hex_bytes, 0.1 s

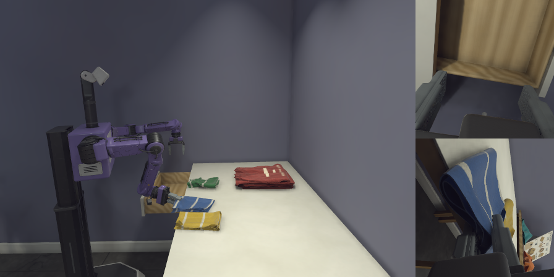R -179 637 1381, 92 24 -31, 23 -97 -7, 20. L -247 524 1965, 0 100 -9, -100 0 2, 89. Base. Camera 1456, -1 21 98, 100 3 0

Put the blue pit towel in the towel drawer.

7FF7DE7FF800800800E588008008008008008000E2800800800
